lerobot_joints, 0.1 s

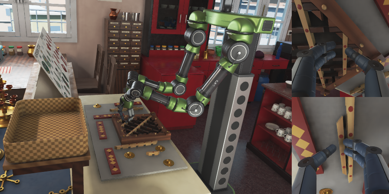R joints 6 6 103 -35 -102 -105, 493 -313 43, 0 9 -100, 0 100 9, 14, tips 0 -17 145, 12 14 146, -12 15 146. L joints -20 20 89 23 -73 149, 596 -19 86, 0 -4 -100, 61 -79 3, 19, tips 0 19 145, 12 -18 147, -12 -17 146. Torso joints 588. Base. Camera 961 1331 808, -31 -87 -37, -95 31 8
{"right_j1.pos": 5.7, "right_j2.pos": 5.8, "right_j3.pos": 102.5, "right_j4.pos": -35.4, "right_j5.pos": -101.7, "right_j6.pos": -104.9, "right_grip.pos": 11, "right_thumb_x.pos": 0.0, "right_thumb_y.pos": -17.1, "right_thumb_z.pos": 145.3, "right_index_x.pos": 11.5, "right_index_y.pos": 14.4, "right_index_z.pos": 146.1, "right_middle_x.pos": -11.5, "right_middle_y.pos": 14.5, "right_middle_z.pos": 146.0, "left_j1.pos": -20.3, "left_j2.pos": 20.3, "left_j3.pos": 88.7, "left_j4.pos": 22.8, "left_j5.pos": -73.3, "left_j6.pos": 148.7, "left_grip.pos": 15, "left_thumb_x.pos": 0.0, "left_thumb_y.pos": 18.7, "left_thumb_z.pos": 145.1, "left_index_x.pos": 11.5, "left_index_y.pos": -17.6, "left_index_z.pos": 146.5, "left_middle_x.pos": -11.5, "left_middle_y.pos": -17.3, "left_middle_z.pos": 146.4, "t1.pos": 588.3, "forward.pos": 0.0, "left.pos": 0.0, "turn_left.pos": 0.0}

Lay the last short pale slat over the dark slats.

{"right_j1.pos": 4.5, "right_j2.pos": 5.7, "right_j3.pos": 102.3, "right_j4.pos": -35.6, "right_j5.pos": -102.0, "right_j6.pos": -103.7, "right_grip.pos": 12, "right_thumb_x.pos": 0.0, "right_thumb_y.pos": -17.2, "right_thumb_z.pos": 145.0, "right_index_x.pos": 11.5, "right_index_y.pos": 15.5, "right_index_z.pos": 146.7, "right_middle_x.pos": -11.5, "right_middle_y.pos": 15.7, "right_middle_z.pos": 146.6, "left_j1.pos": -7.7, "left_j2.pos": 18.7, "left_j3.pos": 90.8, "left_j4.pos": 40.5, "left_j5.pos": -84.3, "left_j6.pos": 126.7, "left_grip.pos": 15, "left_thumb_x.pos": 0.0, "left_thumb_y.pos": 18.6, "left_thumb_z.pos": 145.0, "left_index_x.pos": 11.5, "left_index_y.pos": -16.9, "left_index_z.pos": 146.6, "left_middle_x.pos": -11.5, "left_middle_y.pos": -17.2, "left_middle_z.pos": 146.3, "t1.pos": 588.1, "forward.pos": 0.0, "left.pos": 0.0, "turn_left.pos": 0.0}
